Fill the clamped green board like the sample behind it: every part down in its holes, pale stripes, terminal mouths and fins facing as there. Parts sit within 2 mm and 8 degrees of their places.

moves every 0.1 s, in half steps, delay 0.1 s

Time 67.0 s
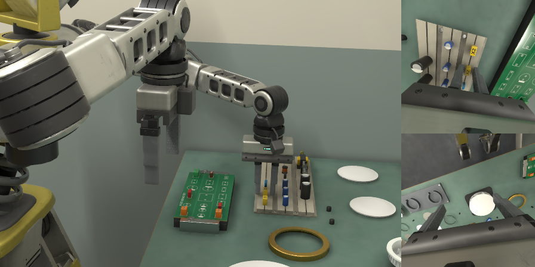C519 R488591458500600500520500598110e460546392 L540651567500600500401500512022e486590614

hold
L500500500
hold
hold
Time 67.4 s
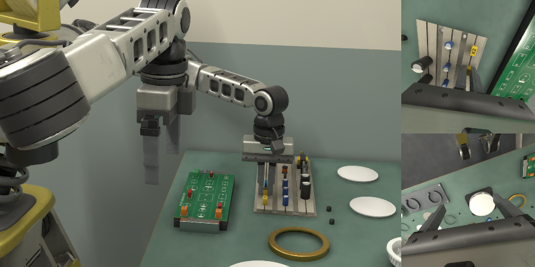C519 R488591458500600500520500598110e460546392 L540651567500600500401500512009e486590614

hold
L499488501
L496476501
L483468505
L467468512
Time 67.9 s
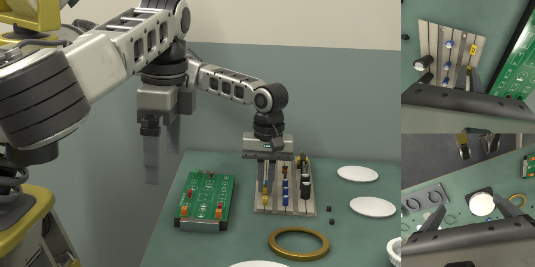C519 R488591458500600500520500598110e460546392 L539648567500600500401500512009e485588616

L443480524
L423494530
L420500530
L433502526
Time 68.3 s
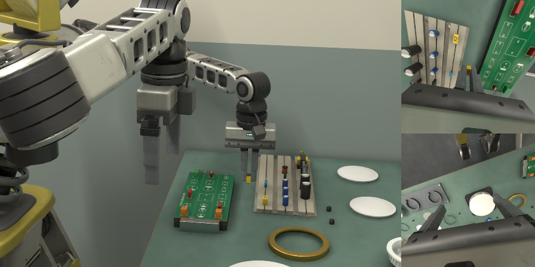C519 R488591458500600500520500598110e460546392 L526644572501600500401501512009e474581625

L454508516
L476512509
hold
L499504501
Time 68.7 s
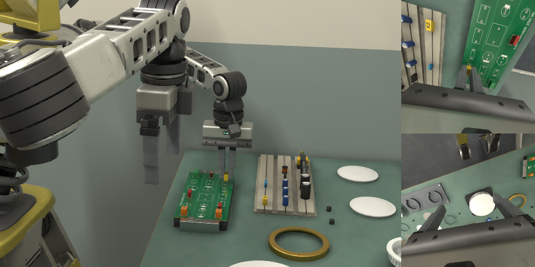C519 R488591458500600500520500598110e460546392 L518646575500600500401500512009e470578628

hold
L500500500500502500500
hold
L500500500500500500500
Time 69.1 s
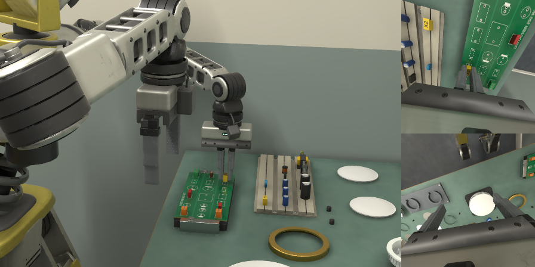C519 R488591458500600500520500598110e460546392 L518646575500600500401500513009e470578628

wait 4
L500502500
L500506500
L500508500
L500510500
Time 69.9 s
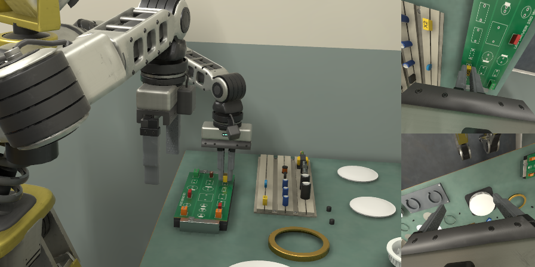C519 R488591458500600500520500598110e460546392 L518647575500600500401500512009e470578627

L500508500
L500504500
hold
hold
L500502500500500500510
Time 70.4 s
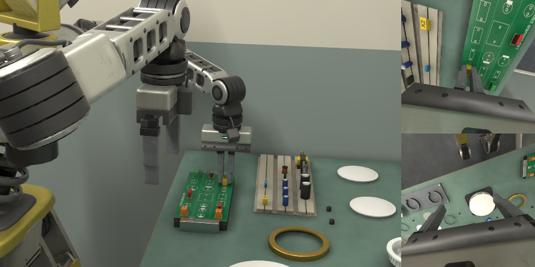C519 R488591458500600500520500598110e460546392 L518648576500600500401500512009e470578627

L500502500500500500507
hold
hold
L500494500
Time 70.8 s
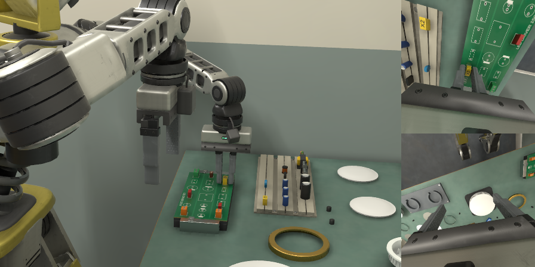C519 R488591458500600500520500598110e460546392 L518648576500600500401500512016e470578627

L500482500
L501474499
L506472494
L517480483
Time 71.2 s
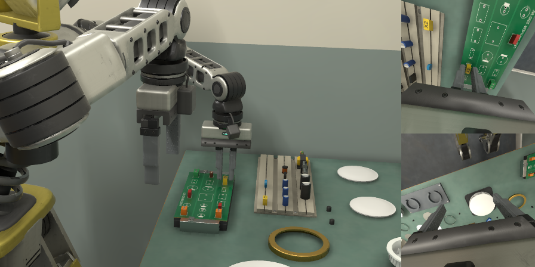C519 R488591458500600500520500598110e460546392 L518645575500600500401500512016e470578627

L533490468e540522478
L553498451
L568500438
L568506435500500500506
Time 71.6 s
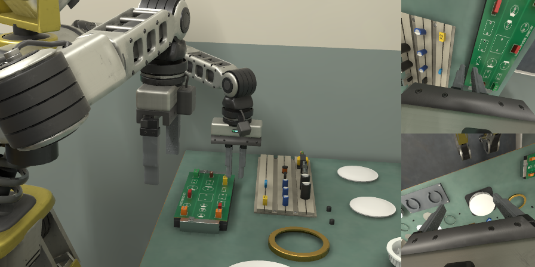C519 R488591458500600500520500598110e460546392 L527643567500600500401500512016e481585620

L560512442
L546516458
L526516478
L510512490
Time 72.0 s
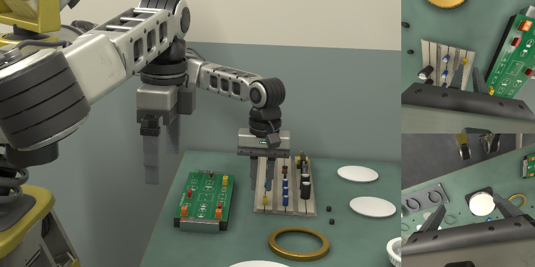C519 R488591458500600500520500598110e460546392 L538645556500600500401500512022e491591610

L503506497
hold
hold
L500500500
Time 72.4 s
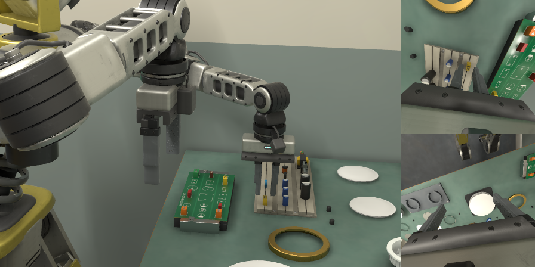C519 R488591458500600500520500598110e460546392 L539646556500600500401500512022e491591610

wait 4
L500504500
L500508500
L500516500
L499522499
L499520499
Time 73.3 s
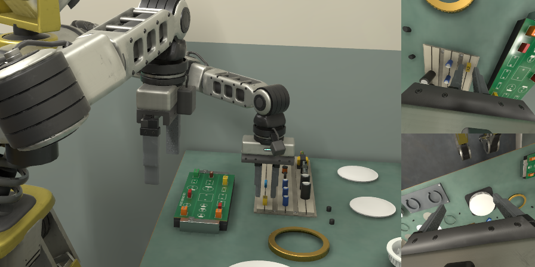C519 R488591458500600500520500598110e460546392 L539649556500600500401500512022e491592609

L500514500
hold
hold
L500500500500500500478
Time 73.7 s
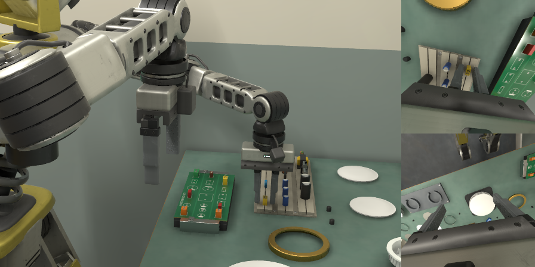C519 R488591458500600500520500598110e460546392 L539651556500600500401500512022e491593609

hold
hold
hold
hold
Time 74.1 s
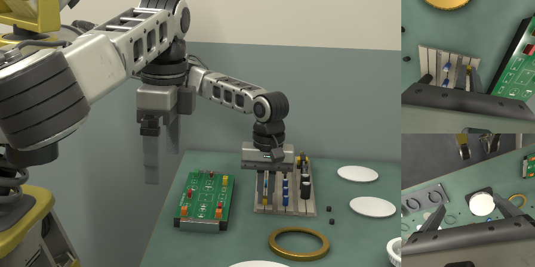C519 R488591458500600500520500598110e460546392 L539651556500600500401500512009e491593609

hold
L500490500
L499476501
L487458507
L473448515
L450460529
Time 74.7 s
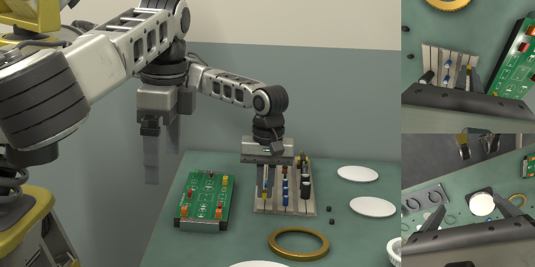C519 R488591458500600500520500598110e460546392 L537645557500600500401500512009e489590612

L430480540
L416494548
L409498552
L407502554
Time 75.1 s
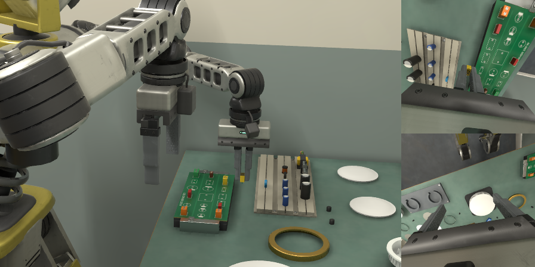C519 R488591458500600500520500598110e460546392 L522641565501600500401501512009e475581624

L411506552
L423516544
L439526534
L463526522
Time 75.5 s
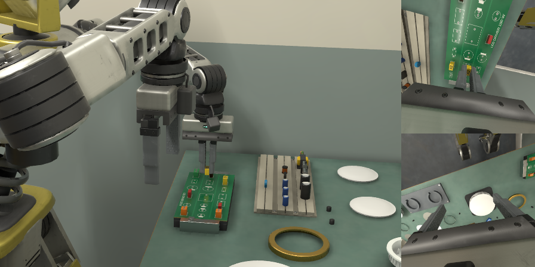C519 R488591458500600500520500598110e460546392 L504643576500600500401500512009e460568631

L483518511
L496508504
L499502501
hold
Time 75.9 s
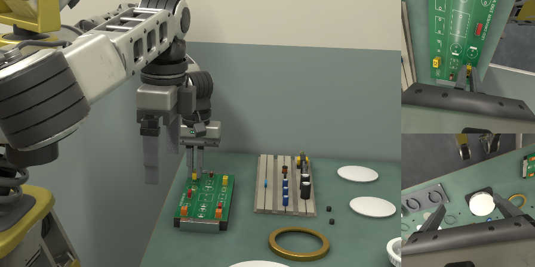C519 R488591458500600500520500598110e460546392 L500646578500600500401500513009e459566632

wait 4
L500502500
L500506500
L500510500
L500512500
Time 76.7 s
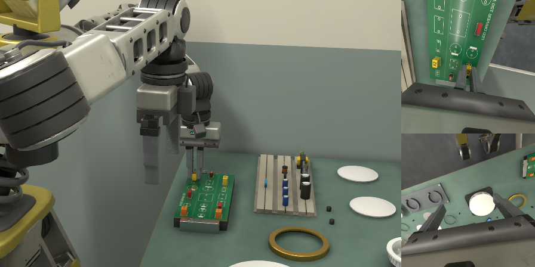C519 R488591458500600500520500598110e460546392 L500647578500600500401500513009e459567632

L500510500
hold
hold
L500500500
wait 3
L500500500500500500510
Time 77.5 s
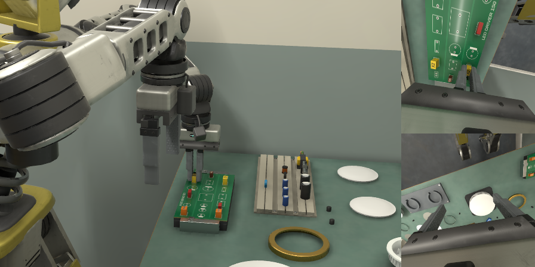C519 R488591458500600500520500598110e460546392 L500648578500600500401500512009e459567632

L500500500500500500507
hold
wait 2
L500494500
L500484500
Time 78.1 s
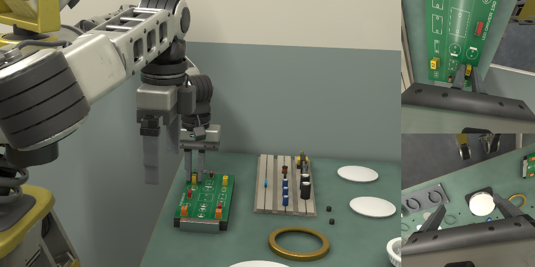C519 R488591458500600500520500598110e460546392 L500648578500600500401500512016e459567632

L500474500
L503470500
L517478506
L534492512
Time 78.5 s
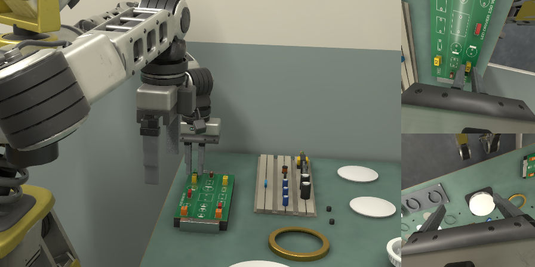C519 R488591458500600500520500598110e460546392 L500643578500600500401500513016e458565632

L556500524
L579500530500500500510
L594500537
L601500539
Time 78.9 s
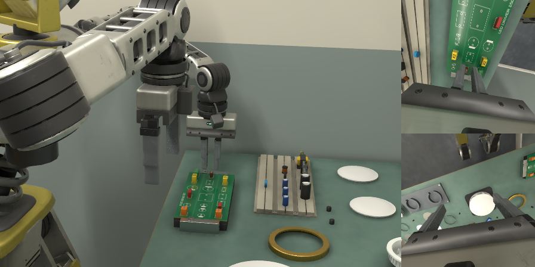C519 R488591458500600500520500598110e460546392 L514642583500600500401500513026e464571630

L601500539
L601500539
L601500541
L601500541
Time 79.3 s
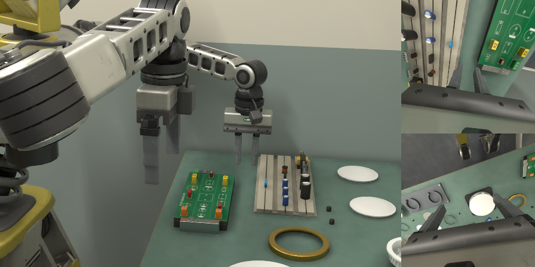C519 R488591458500600500520500598110e460546392 L536642592499600499401499512026e474581625

L590506535
L574514528
L551516521
L528516512
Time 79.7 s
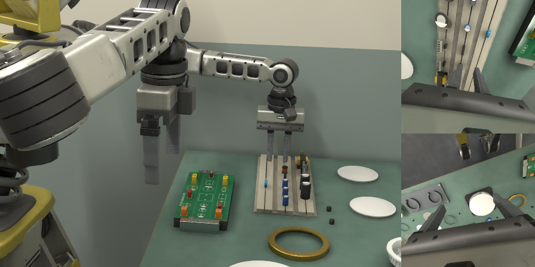C519 R488591458500600500520500598110e460546392 L554644599499600499401499512026e485587617

L511512506
hold
hold
hold
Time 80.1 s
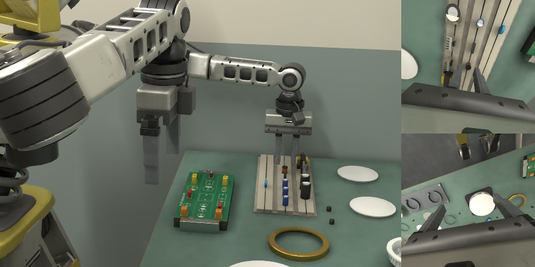C519 R488591458500600500520500598110e460546392 L556646600500600500401500513026e486587616

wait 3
L500504500
L499510499
L499520499
L500526500e503502497
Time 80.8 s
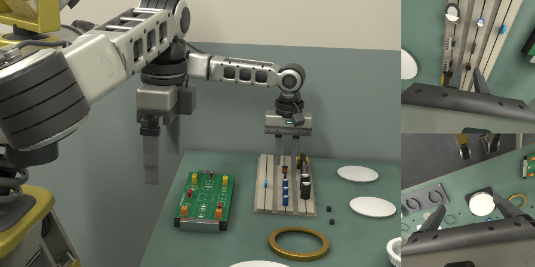C519 R488591458500600500520500598110e460546392 L556647600500600500401500512026e486588616

L500524500
L501514499
L500506500
hold
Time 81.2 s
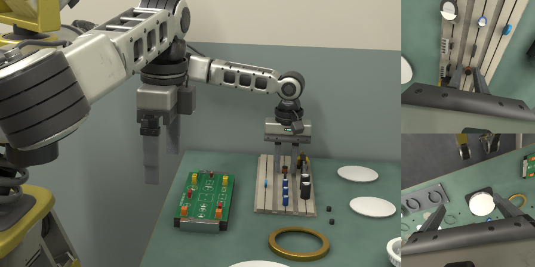C519 R488591458500600500520500598110e460546392 L556652600500600500401500513026e486588615

L499500501500500500474
L500500500
hold
hold
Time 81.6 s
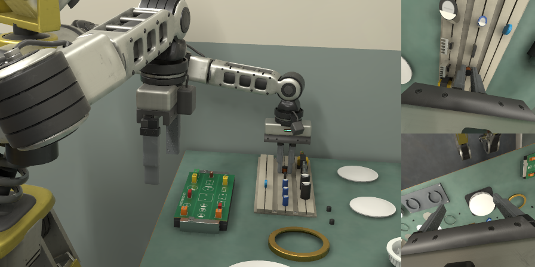C519 R488591458500600500520500598110e460546392 L556652600500600500401500513013e486588615

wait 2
L500490500
L497476497
L489458491
L475448480
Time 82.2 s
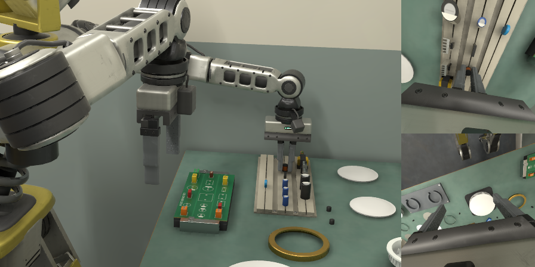C519 R488591458500600500520500598110e460546392 L555648599500600500401500513013e485587617

L457458461
L440478447
L428494437
L422500431
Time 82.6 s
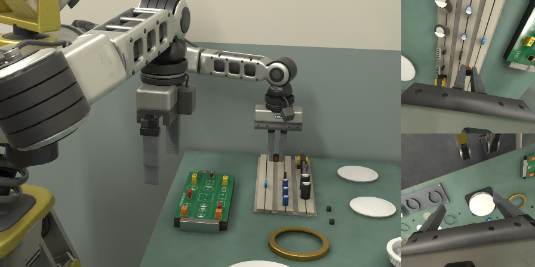C519 R488591458500600500520500598110e460546392 L545641590501600500401501513013e479583622

L418502426
L418502426
L419500428
L419500428
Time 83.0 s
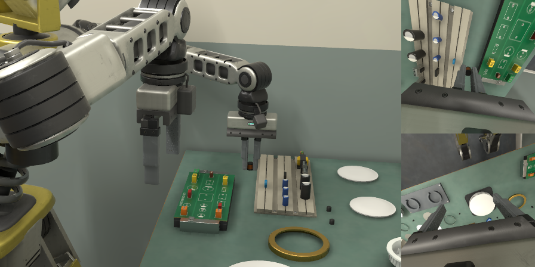C519 R488591458500600500520500598110e460546392 L528641575501600500401500513013e475582624

L419502428
L419502428e511512492
L421502429e519518485
L423504432
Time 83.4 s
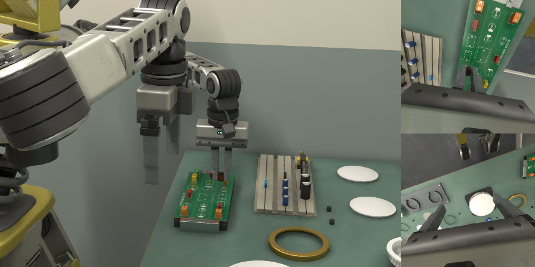C519 R488591458500600500520500598110e460546392 L510641559500600500401500513013e477585622

L433516439
L448528452
L467526471
L483518486
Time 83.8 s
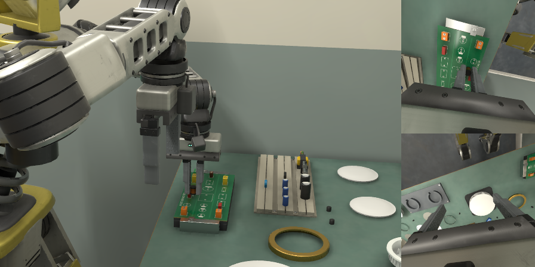C519 R488591458500600500520500598110e460546392 L497645548500600500401500513013e481593617

L494508494
L499504499
hold
hold
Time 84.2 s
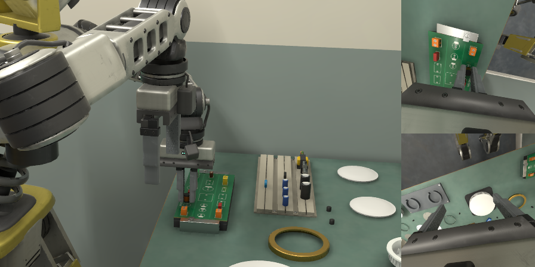C519 R488591458500600500520500598110e460546392 L496647546500600500401500513013e481594617

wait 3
L500502500
L500506500
L500510500
L500510500
L501508501
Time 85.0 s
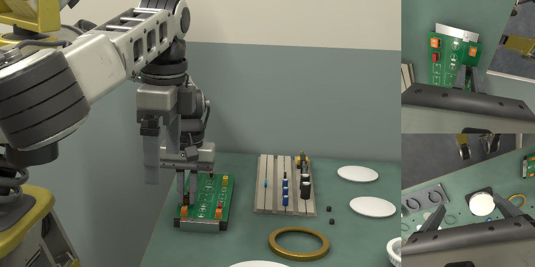C519 R488591458500600500520500598110e460546392 L496648546500600500401500513013e480594617

hold
hold
L500500500
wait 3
L500500500500500500510
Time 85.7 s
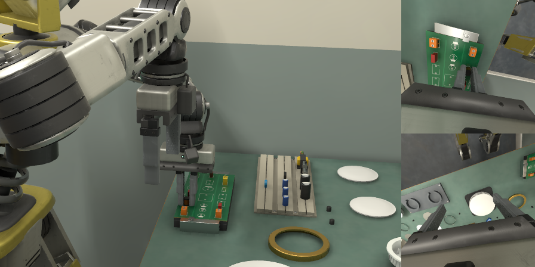C519 R488591458500600500520500598110e460546392 L496649547500600500401500513013e480594617

L500500500500500500507
hold
hold
L500496500
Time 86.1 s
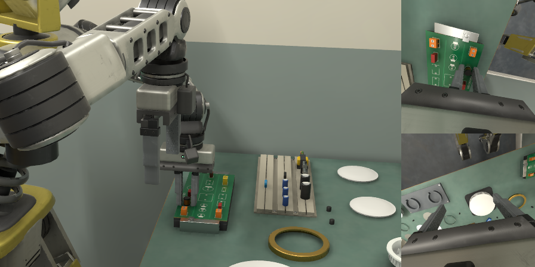C519 R488591458500600500520500598110e460546392 L496649547500600500401500513020e480594617

L500484500
L501474501
L503472503
L514476509
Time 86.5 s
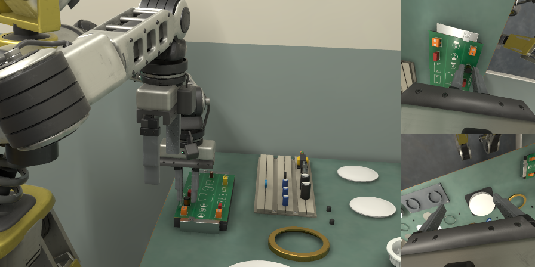C519 R488591458500600500520500598110e460546392 L496645547500600500401500513020e481593617

L532486522
L553496538500500500497
L575500552
L589500561
